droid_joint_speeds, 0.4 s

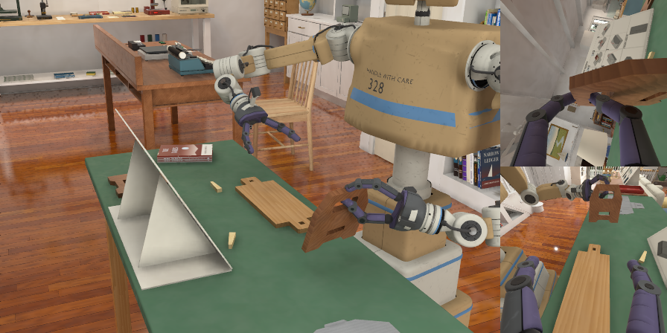R joints 65 53 -65 99 -51 32 142, 396 -132 162, -2 90 -44, 100 1 -4, 126, tips 0 -74 146, 0 74 147. L joints 3 20 16 95 -52 22 37, 480 248 170, 71 -67 24, 0 -34 -94, 15, tips 0 14 145, 0 -17 146. Torso joints 504. Base. Camera 1209 990 615, -52 -78 -35, -83 55 0

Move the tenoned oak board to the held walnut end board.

[-0.32, -0.17, -0.16, 0.05, 0.28, -0.75, -0.03, 0.00, 0.000, 0.000, 0.000, 0.000, 0.000, 0.000, -0.02, 0.00, -0.03, -0.12, 0.02, 0.10, -0.11, 1.00, 0.000, 0.000, 0.000, 0.000, 0.003, 0.000, 0.003, 0.000, 0.000, 0.000]
